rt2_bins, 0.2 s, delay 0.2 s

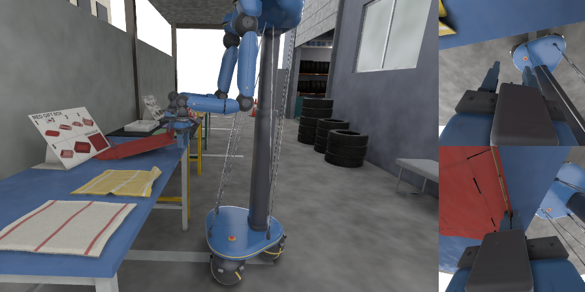R 480 -140 919, 11 3 -99, -95 -30 -11, 7. L 384 199 912, 0 1 -100, -47 -88 0, 50. Base. Camera 332 1422 1232, -11 -96 -26, -99 11 3

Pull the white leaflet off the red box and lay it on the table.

0 107 121 92 128 128 128 255 128 128 128 128 128 128 118 128 128 128
